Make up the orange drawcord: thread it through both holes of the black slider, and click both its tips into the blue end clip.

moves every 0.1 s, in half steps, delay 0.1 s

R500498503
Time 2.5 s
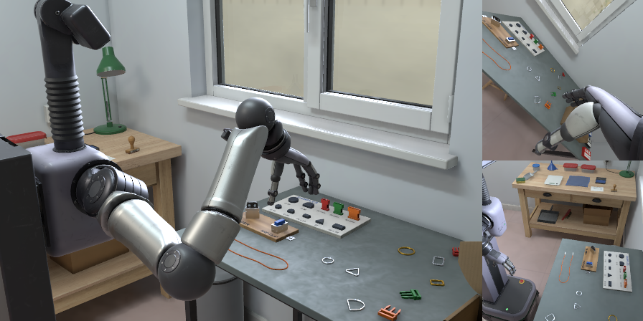C517 R523597507500600500578500563081t513490603i518589604m503590605r489590602e477605446

Rm500499500
Ri498500500m500484499r500491501
R498500501i496500500m500463488r500464495
Ri496500500m501453468r502447473
Ri497500500m502465463r502457456
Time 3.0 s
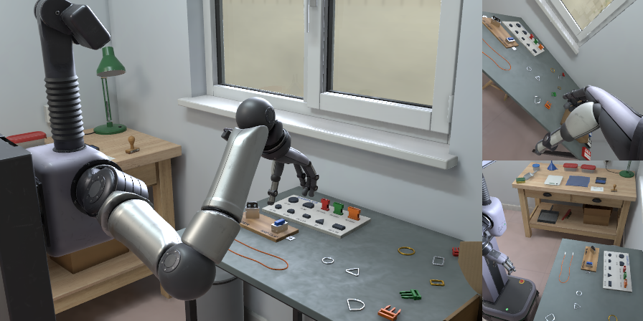C517 R523597507500600500578500563073t513490603i515589604m503561599r489565601e477605446

Rr502481464
Rr501496481
Rm500499494
Rt500501500m500500496r500500495
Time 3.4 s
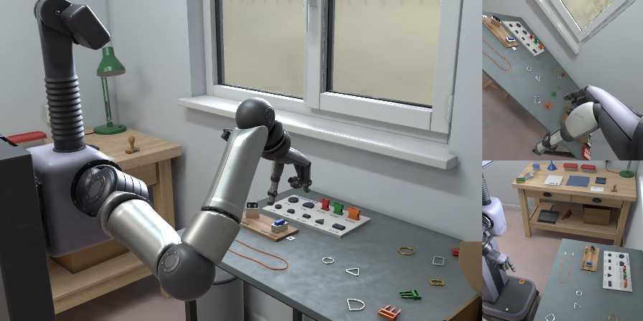C517 R523597507500600500578500563060t513489603i513589604m505536566r492533559e476605446

Rt500508501i500492501
R500502503t500511498i500489497
Rt500514492i500486490
Rt500513487i500488487
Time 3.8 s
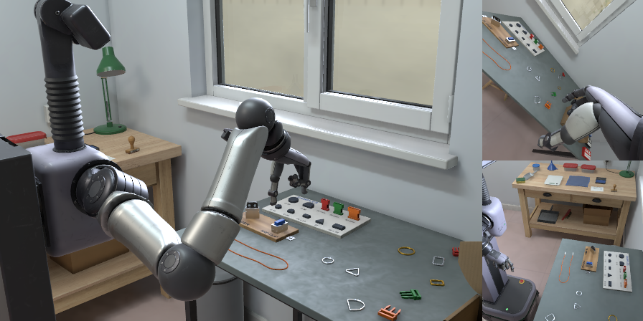C517 R523598507500600500578500563046t513499603i513578603m505536563r491534555e476605446

Rt500510489i500490490
Rt501510494i501490496
Rt501510497i501490499
Rt501512499i501488500
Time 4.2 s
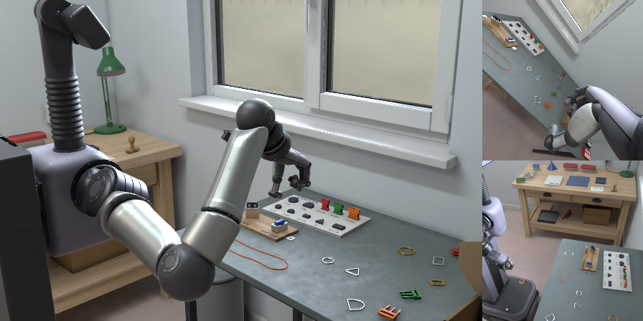C517 R523598507500600500578500563024t514513591i514564592m505536563r491534555e476605446

Rt501510500i501495500
Ri501495500
R498498504t500503500
Rt499496498i500494498m500500499
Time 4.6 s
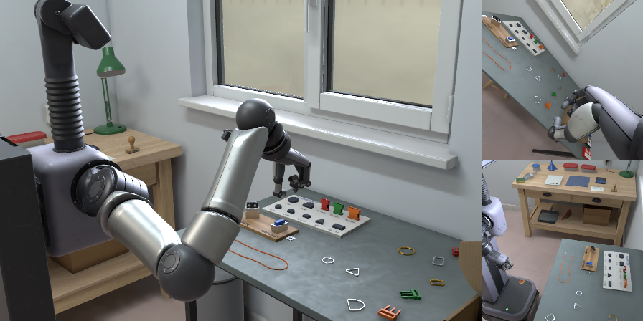C517 R523598507500600500578500563008t515525591i515555592m505536563r491534555e476605446

Rt500506496i502487494m500500498r500500498
Rt500501499i500499499m500501500r500501500
Rt501508498i501495498m500500499r500500499
Rt500498501i499507503m500500501r500500501
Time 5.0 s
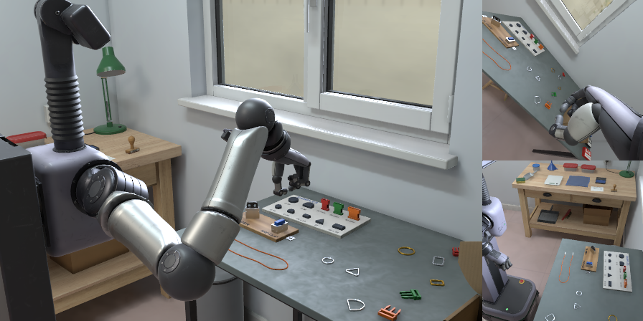C517 R522598507500600500578500563002t514527589i516548589m505537562r491534555e476605446

Rt500498502
R498498501
R498488501t500498501e500490500
R498472501e500474500
